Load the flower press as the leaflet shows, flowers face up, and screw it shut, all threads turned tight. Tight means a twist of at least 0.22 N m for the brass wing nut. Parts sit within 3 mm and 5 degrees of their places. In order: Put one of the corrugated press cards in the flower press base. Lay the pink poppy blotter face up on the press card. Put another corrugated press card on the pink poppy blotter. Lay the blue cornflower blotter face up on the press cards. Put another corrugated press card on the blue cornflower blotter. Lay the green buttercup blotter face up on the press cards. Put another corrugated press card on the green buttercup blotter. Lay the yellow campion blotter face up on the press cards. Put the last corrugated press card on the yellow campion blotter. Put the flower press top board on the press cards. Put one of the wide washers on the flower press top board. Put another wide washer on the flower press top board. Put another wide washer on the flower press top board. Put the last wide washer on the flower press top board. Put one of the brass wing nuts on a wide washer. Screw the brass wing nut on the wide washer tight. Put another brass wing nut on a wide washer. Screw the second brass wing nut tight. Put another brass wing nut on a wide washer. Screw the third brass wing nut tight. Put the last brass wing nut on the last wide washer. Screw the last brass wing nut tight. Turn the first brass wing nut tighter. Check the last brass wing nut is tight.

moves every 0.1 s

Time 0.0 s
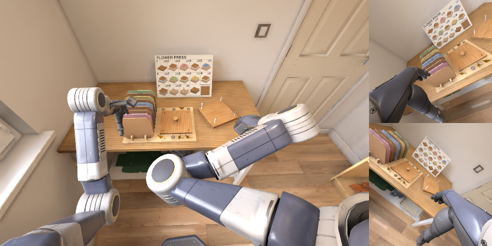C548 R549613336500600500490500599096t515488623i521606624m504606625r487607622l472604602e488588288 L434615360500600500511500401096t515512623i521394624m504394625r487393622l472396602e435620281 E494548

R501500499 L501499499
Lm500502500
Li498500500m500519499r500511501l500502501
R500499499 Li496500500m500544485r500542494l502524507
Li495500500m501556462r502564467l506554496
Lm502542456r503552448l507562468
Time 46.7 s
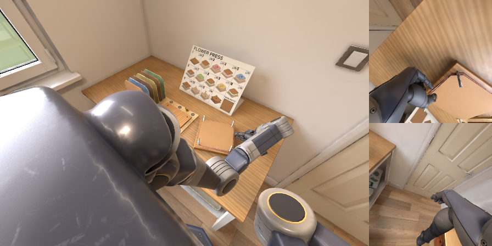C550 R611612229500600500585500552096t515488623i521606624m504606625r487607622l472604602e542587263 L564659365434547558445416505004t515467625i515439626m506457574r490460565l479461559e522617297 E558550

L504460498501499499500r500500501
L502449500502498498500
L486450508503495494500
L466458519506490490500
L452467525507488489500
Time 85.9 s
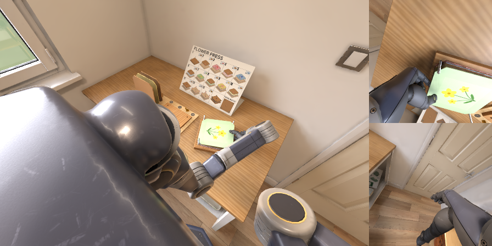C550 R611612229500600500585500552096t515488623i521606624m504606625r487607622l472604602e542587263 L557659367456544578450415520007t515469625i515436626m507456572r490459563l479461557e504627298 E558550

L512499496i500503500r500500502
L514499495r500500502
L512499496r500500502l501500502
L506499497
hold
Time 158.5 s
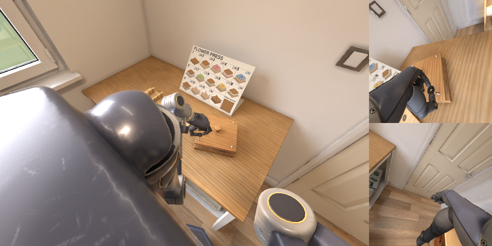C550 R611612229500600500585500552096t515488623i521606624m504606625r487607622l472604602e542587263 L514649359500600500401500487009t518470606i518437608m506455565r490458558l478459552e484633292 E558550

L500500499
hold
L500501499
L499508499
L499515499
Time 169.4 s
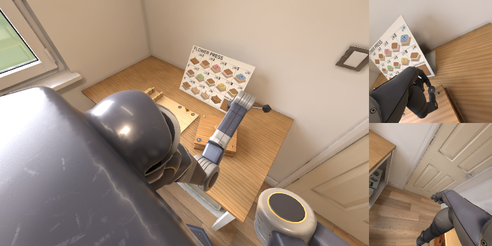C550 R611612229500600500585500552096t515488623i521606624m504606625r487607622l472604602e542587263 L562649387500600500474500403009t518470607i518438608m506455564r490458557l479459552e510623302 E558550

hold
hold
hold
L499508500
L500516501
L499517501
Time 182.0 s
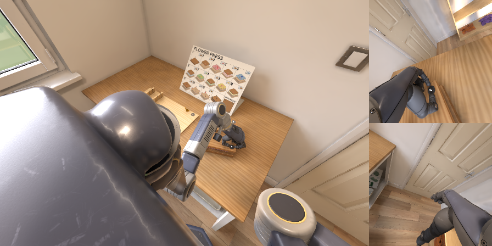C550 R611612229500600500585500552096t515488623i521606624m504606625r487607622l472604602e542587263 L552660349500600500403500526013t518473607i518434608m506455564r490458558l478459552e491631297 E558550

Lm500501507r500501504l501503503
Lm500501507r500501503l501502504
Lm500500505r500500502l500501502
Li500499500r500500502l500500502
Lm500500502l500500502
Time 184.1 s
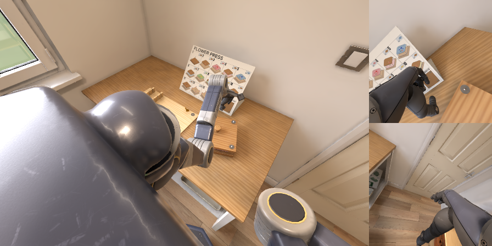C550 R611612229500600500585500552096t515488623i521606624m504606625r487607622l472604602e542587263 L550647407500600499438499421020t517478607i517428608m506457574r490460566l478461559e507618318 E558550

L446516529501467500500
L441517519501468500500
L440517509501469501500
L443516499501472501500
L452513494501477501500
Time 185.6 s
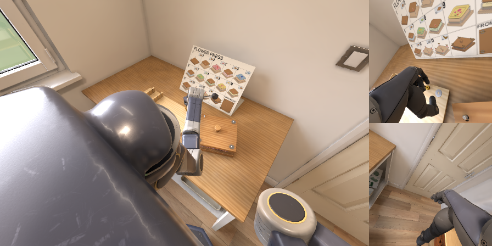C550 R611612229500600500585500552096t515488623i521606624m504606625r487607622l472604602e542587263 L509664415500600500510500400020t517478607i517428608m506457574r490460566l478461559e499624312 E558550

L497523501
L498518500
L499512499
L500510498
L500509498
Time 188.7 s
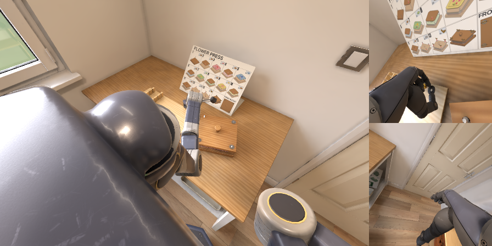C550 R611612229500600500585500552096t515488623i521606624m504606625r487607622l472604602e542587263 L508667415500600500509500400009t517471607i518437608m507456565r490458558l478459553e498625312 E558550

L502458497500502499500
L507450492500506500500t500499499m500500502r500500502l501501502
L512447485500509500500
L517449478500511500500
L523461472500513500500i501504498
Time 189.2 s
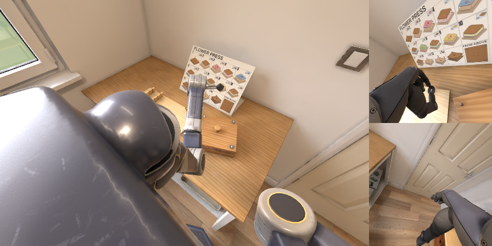C550 R611612229500600500585500552096t515488623i521606624m504606625r487607622l472604602e542587263 L515641408500600501494501400009t517471607i518437608m507456568r490458560l479460555e501623313 E558550

L528479466499515500500t500498499i501505498r500500499
L525500469499515500500m500500499l500499499
L516519480500512500500t501497498m500500498r500500498
L506527490500507500500r500499498l500499498
L500524497t500498498i500504498l500500499
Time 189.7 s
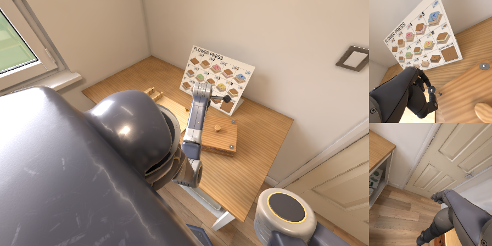C550 R611612229500600500585500552096t515488623i521606624m504606625r487607622l472604602e542587263 L524646397500600500474500403009t518471607i518437608m507456566r490458559l478459553e498627305 E558550

L498516499r500500501
L498506499m500500501l500501501
Lt500499499i501504498m500500502
Ll501500502
hold
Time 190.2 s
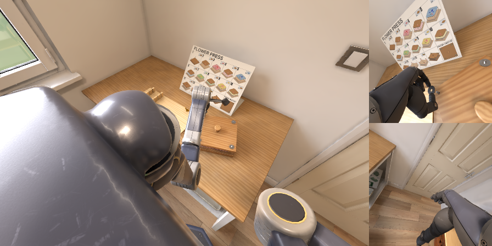C550 R611612229500600500585500552096t515488623i521606624m504606625r487607622l472604602e542587263 L523649397500600500474500403009t518471607i518437608m507456568r490458560l479460554e496628303 E558550

L500504500
L500512501
L500516500
L499514499
L499511499
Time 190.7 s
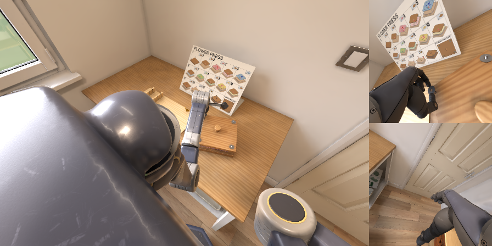C550 R611612229500600500585500552096t515488623i521606624m504606625r487607622l472604602e542587263 L523656398500600500474500403009t518471607i518437608m507456568r490458560l479459555e495629302 E558550

L500508499
L500506499
L500506499
L500504499
hold
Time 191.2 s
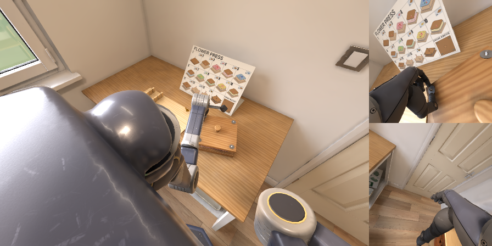C550 R611612229500600500585500552096t515488623i521606624m504606625r487607622l472604602e542587263 L523659398500600500474500403009t517471607i518438608m507456568r490458560l479459555e495629301 E558550

L500500498
hold
L500499499
Li500501499
Lt501500500i500501500
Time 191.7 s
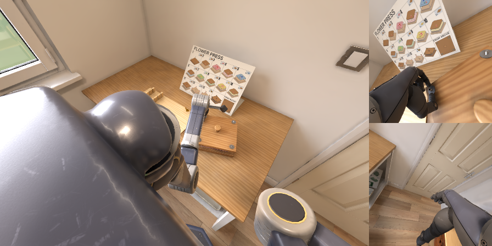C550 R611612229500600500585500552096t515488623i521606624m504606625r487607622l472604602e542587263 L523660398500600500474500403009t517471607i518438608m507456568r490458560l479459555e495629301 E558550

Lt500502500i500498500
Lt500503500i500497500
Lt499505500i499494500
Li499494500m500501503r500500502l500500502
Lm500501505l500502503
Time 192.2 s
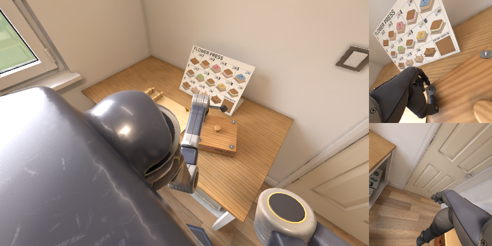C550 R611612229500600500585500552096t515488623i521606624m504606625r487607622l472604602e542587263 L523660398500600500474500403017t517476607i517432608m507456569r490458561l479460556e494629301 E558550

Lm500500505
Lr500500502l500501503
Lm500500502
Lr500500502
hold
Lr500501501
L500494499r500501501
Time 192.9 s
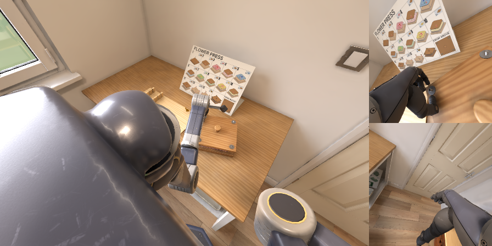C550 R611612229500600500585500552096t515488623i521606624m504606625r487607622l472604602e542587263 L523660398500600500474500403018t517476607i517431608m507457574r490459564l478461559e494629301 E558550

L500486499
L499479499r500501501
L499474499
L500475499
L500480499
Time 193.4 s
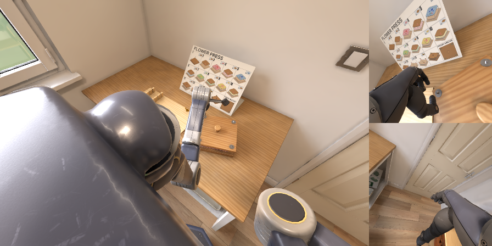C550 R611612229500600500585500552096t515488623i521606624m504606625r487607622l472604602e542587263 L523649398500600501474501403018t517476607i517431608m507457574r490460566l478461559e497628304 E558550

L499487499
L499494498
hold
L500499499
hold
Lt500500501i500499502m500500501
Lt501505508i500491511m499499512
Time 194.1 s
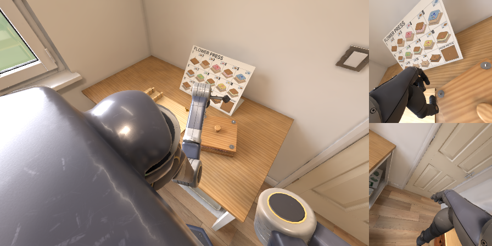C550 R611612229500600500585500552096t515488623i521606624m504606625r487607622l472604602e542587263 L523646398500600500474500403018t517476607i517430608m507457574r490460566l478461559e498627305 E558550

Lt501518516i501478517m498490532
Lt501528516i504469514m499462547
Lt498529508i506475505m500440538
Lt498519501i506487500m502455520
Lt498508499i504496499m502473502
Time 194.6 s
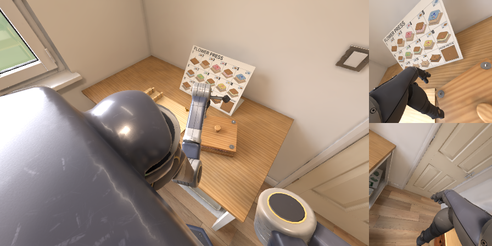C550 R611612229500600500585500552096t515488623i521606624m504606625r487607622l472604602e542587263 L523646398500600500474500403092t516508624i522397625m505405626r490460566l478461559e498627305 E558550

Lt499504499m501488499
Lm500492499
hold
L493500498500502500500t499491501i500508501m500511500
L480501498500505500500t500489501i500512501m500512500
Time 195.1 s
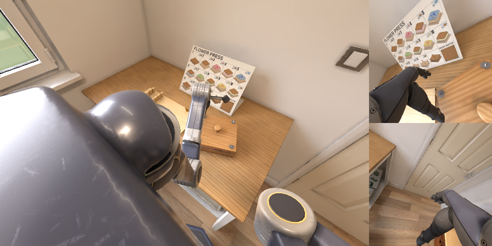C550 R611612229500600500585500552096t515488623i521606624m504606625r487607622l472604602e542587263 L522646398500600500473500404096t515510624i524396625m506396625r490460566l478461559e497628305 E558550

L465503498500508500500t500488501i500513501m500512500
L453505497500511500500t500488500i500511500m500512500
L445506497500512500500t500488500i500511500m500512500
L441507497500513500500t500487500i500510500m500512500e491500508
L440507497500514500500t500488500i500511500m500512500
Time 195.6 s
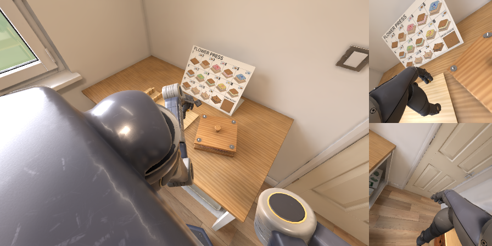C550 R611612229500600500585500552096t515488623i521606624m504606625r487607622l472604602e542587263 L496649397500600500454500411059t515491624i524416626m506417625r490460566l478461559e491629306 E558550

L440507497500514500500t500489500i500511500m500512500
L439507497500514500500t500490500i500512500m500512500
L439506497500515500500t500491500m500505500
L440506497500515500500t500493500i500506500m500505500
L440506497500514501500t500497500i500504500m500503500
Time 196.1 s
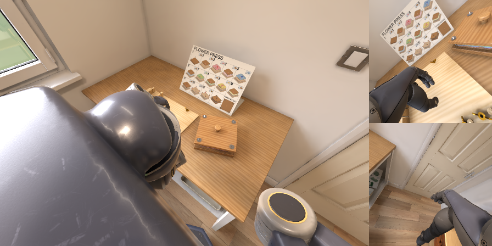C550 R611612229500600500585500552096t515488623i521606624m504606625r487607622l472604602e542587263 L463653396501600500432501427030t515476625i524431626m506430625r490460566l478461559e481624319 E558550

L442506496500513501500m500501500
L446506497500512501500t500495499i499504499m500503499r500500499l501500499
L455504497500511501500t500498500i500500499m500501500r500500501l501500500
L467502497500508500500t500499500
L481501498500504500500i500498500r500500501l500500501
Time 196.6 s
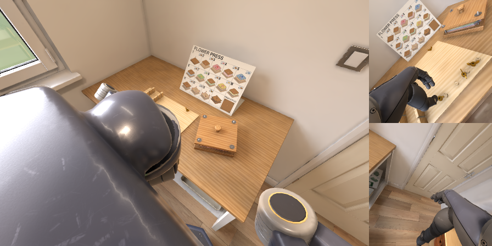C550 R612612229500600500585500552096t515488623i521606624m504606625r487607622l472604602e543587263 L437656395501600500418500443024t515472624i524434625m506434625r490460566l479461559e465615330 E558550

L492500498
hold
L500499499
hold
L501505500501501500500
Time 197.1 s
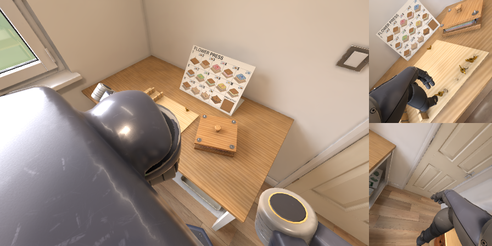C550 R612612229500600500585500552096t515488623i521606624m504606625r487607622l472604602e543587263 L434657395500600500417500444025t515473624i523433625m506433625r490460566l479461560e463615331 E558550

L502513501
L502518501
L501516501
L501514500
L500512499
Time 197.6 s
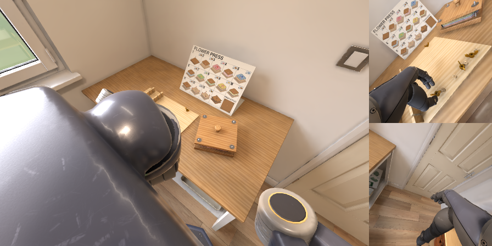C550 R612612229500600500585500552096t515488623i521606624m504606625r487607622l472604602e543587263 L435665396500600500417500445025t515473624i523433625m506433625r490460566l479461560e463615330 E558550

L500511499
L500511499
L500508498
hold
hold
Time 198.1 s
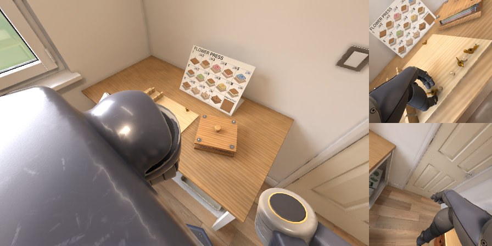C550 R612612229500600500585500552096t515488623i521606624m504606625r487607622l472604602e543587263 L435670397500600501417500445025t515473624i523433625m506433625r490460566l479461560e462616330 E558550

L500501499
hold
L500501498500500500500t499501500
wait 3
Lt500497500i500503500m500504500
Lt500496500m500505500
Li500504500m500505500
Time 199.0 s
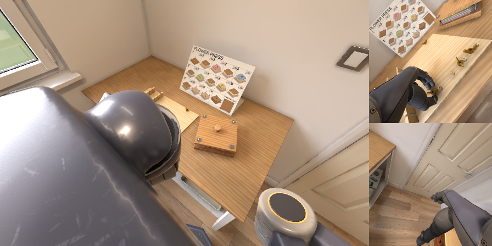C550 R612612229500600500585500552096t515488623i521606624m504606625r487607622l472604602e543587263 L435670397500600500417500445020t515471624i523435625m506437625r490460566l479461560e462616330 E558550

Lt500496500i500504500m500505500
L501501499t500496500m500505500
Lt500495500i500504500m500505500
Lt500495500i500504500m500505500
Lt500494500m500505500
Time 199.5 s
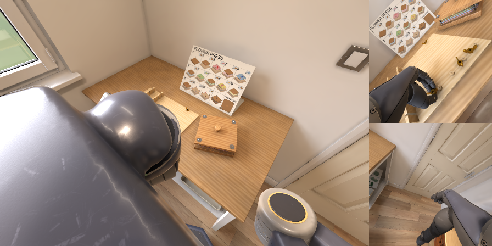C550 R612612230500600500585500552096t515488623i521606624m504606625r487607622l472604602e543587263 L435670397500600500417500445011t515469625i524441625m506444626r490460566l479461560e462616330 E558550

Lt500498499i500504500m500501499
Li500504500m500500499
Li500504500
Li500505500
Lt500496500i500500499m500501500
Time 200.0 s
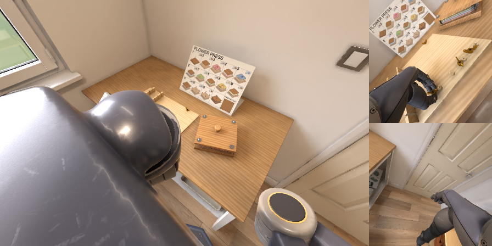C550 R612612229500600500585500552096t515488623i521606624m504606625r487607622l472604602e543587263 L435670397500600501417500445009t515469624i524446626m506444625r490460566l479461560e462616330 E558550

Lt500492498i499501499m500503499r500500498l500500498
Lt501489497i499502498m500504498r500500497
Li499503499l501500497
Lt501491498i499504499m499505498r500500497l501499497
Lr500500497
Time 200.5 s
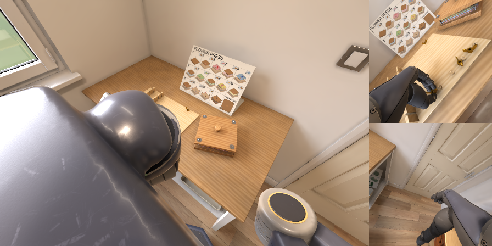C550 R612612229500600500585500552096t515488623i521606624m504606625r487607622l472604602e543587263 L435670397500600500417500445007t515467624i523445625m506444625r490460563l479460556e462616330 E558550

Lr500500497l500500498
L500500499r500500497l500500498
L500494499
L500487498m500504498r500499497l500499498
L500479499
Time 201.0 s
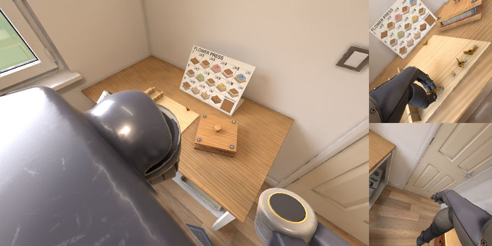C550 R612612229500600500585500552096t515488623i521606624m504606625r487607622l472604602e543587263 L435666396500600500417500445007t515467624i523445625m506445625r491460559l479460553e463616330 E558550

L501474498
L500474499r499499498l500499498
L500479499
L500488499
Lr500498499
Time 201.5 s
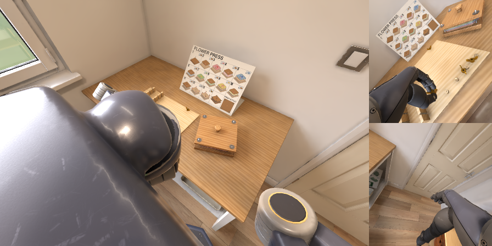C550 R612612229500600500585500552096t515488623i521606624m504606625r487607622l472604602e543587263 L436656397500600500417500445007t515467624i523445625m506445625r490459556l478459551e463615331 E558550

L499499499
hold
hold
hold
R500498498 L500497498
R500492498e499491500 L500491498e502491501
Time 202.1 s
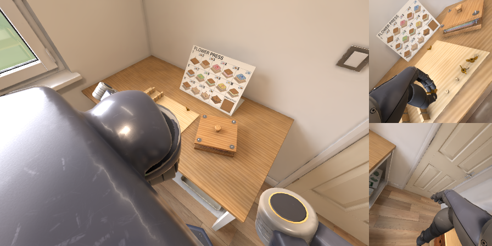C550 R612611229500600500585500552096t515488623i521606624m504606625r487607622l472604602e543587263 L435656396500600500417500445007t515467624i523445625m506445625r490457556l478459551e463615331 E558550

R500483499e499483500 L500483499e502482501
R499477499e500479500 L500476499e501478501
R499475498e501478500 L500474498e500479501
R500477498e501479500 L500476499e500479501
R500480498e500480500 L499480499e500480500
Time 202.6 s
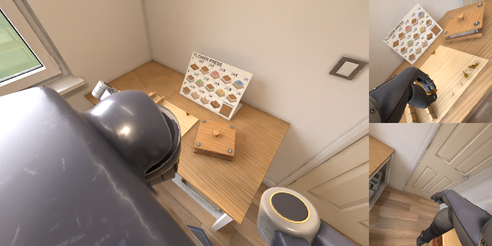C550 R612610229500600500585500552096t515488623i521606624m504606625r487607622l472604602e544586263 L436655396500600500417500445007t515467624i523445625m506445625r490457556l478459551e464614332 E558550

R500481498e499481500 L500481499e500481500
R500482498e499481500 L500481499e500481500
R500486498e497483499 L500485498t500492497e500481499
R499493499e496490499 L499492498e500487499
hold
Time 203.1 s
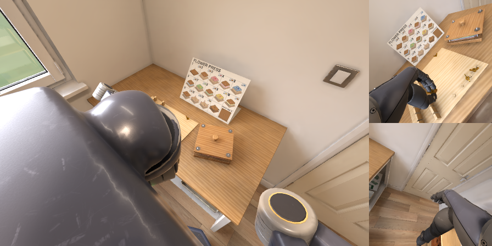C550 R612612229500600500585500552096t515488623i521606624m504606625r487607622l472604602e543587263 L435657396500600500417500445007t515467624i523445625m506444625r490457556l478459551e463614332 E558550

hold
hold
R500499498
B501499500
B506500503
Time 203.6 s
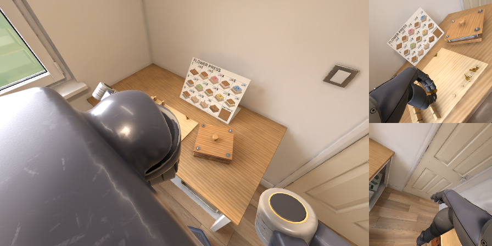C550 R612612229500600500585500552096t515488623i521606624m504606625r487607622l472604602e543587263 L436656396500600500417500445007t515467624i523445625m506444625r490457556l478459551e464614332 E558550

B513500507
B516501508
B510500505
hold
hold
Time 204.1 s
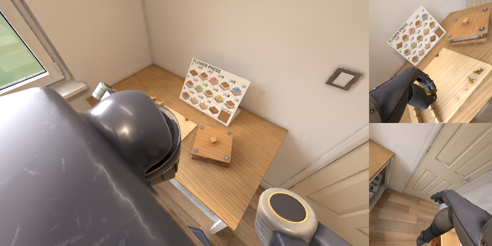C550 R611612229499600500585501552096t515488623i521606624m504606625r487607622l472604602e541587262 L435657396500600500417500445007t515467624i523445625m506444625r490457556l478459551e462614330 E558550

hold
hold
hold
hold
hold
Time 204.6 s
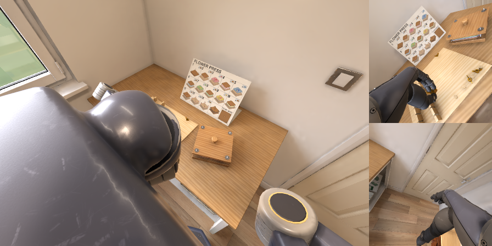C550 R612612229500600500585500552096t515488623i521606624m504606625r487607622l472604602e543587263 L435656396500600500417500445007t515467624i523445625m506444625r490457556l478459551e463614331 E558550

hold
hold
L507492494500493500500
L518485491500485500500
L532482486500479500500t500493499m500505498
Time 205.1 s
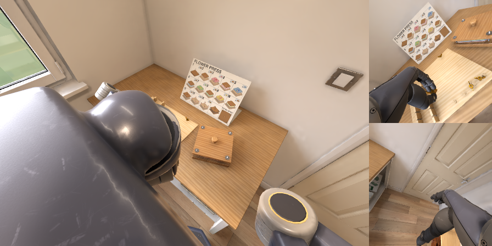C550 R612612229500600500585500552096t515488623i521606624m504606625r487607622l472604602e543587263 L441652394500600500426500432007t515467624i523445625m506444625r490457556l478459551e469618328 E558550

L542481480500474500500
L549483476500473500500
L553485474500474500500
L555489473500476499500
L555493473500477499500
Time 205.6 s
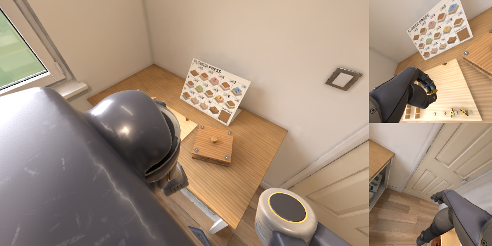C550 R611612229500600500585500552096t515488623i521606624m504606625r487607622l472604602e542587263 L469645381499600500466500406007t515467625i523445625m506445625r490457556l478459551e485631301 E558550

L556496474500478499500
L558498474500479499500
R500500499 L558501474500479499500
L557503474500479499500
L557504474500478499500
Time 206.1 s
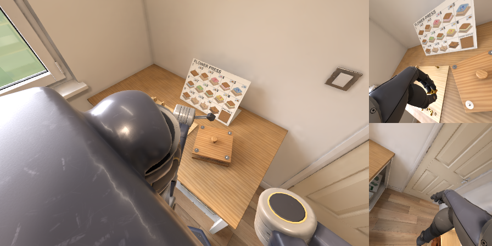C550 R612612229500600500585500552096t515488623i521606624m504606625r487607622l472604602e542587263 L498645368499600500501500400007t515467625i523445625m506445625r490457556l478459551e475633278 E558550

L556506474500478500500
L556509474500478500500
L556511475500477499500
L555514475500475499500
L553517475500474500500
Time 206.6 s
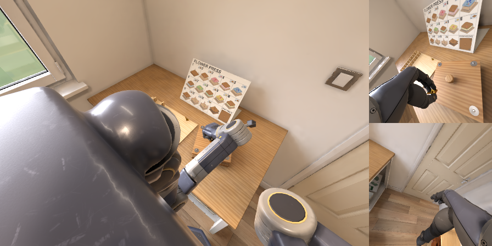C550 R611612229500600500585500552096t515488623i521606624m504606625r487607622l472604602e542587263 L532653352499600500548501412007t515467625i523445625m506445625r490457556l478459551e483633287 E558550

L548520477500474500500
L541522481500474499500t500491497m500504498
L529520486500478499500
L517515491500485499500
L507508495499492499500
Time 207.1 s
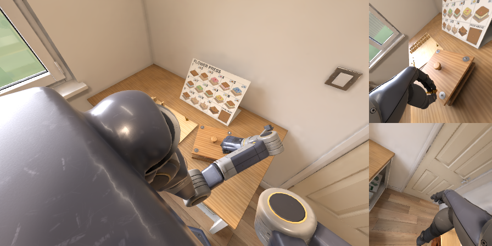C550 R611612229500600500585500552096t515488623i521606624m504606625r487607622l472604602e542587263 L549663344499600501577501437007t514467624i523445625m506444625r490457556l478459551e501629292 E558550

L501502498
hold
hold
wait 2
L499500500
L499500501t501492498
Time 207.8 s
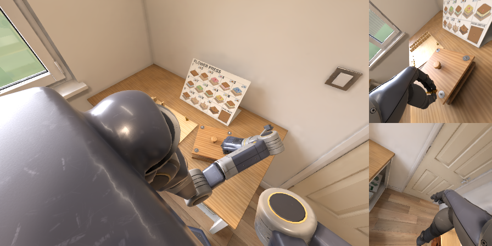C550 R611612229500600500585500552096t515488623i521606624m504606625r487607622l472604602e542587263 L550663344500600500578500437007t514467624i523445625m506444625r490457556l478459551e503628292 E558550

hold
hold
L499500499
hold
L499504499
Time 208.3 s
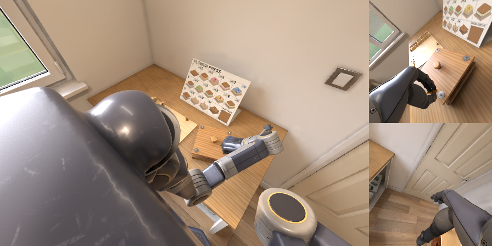C550 R611612229500600500585500552096t515488623i521606624m504606625r487607622l472604602e542587263 L549664345500600500578500437007t515467624i523445625m506444625r490457556l478459551e503628292 E558550

L499513500
L500519500
L500517499
L499511499
L499505499
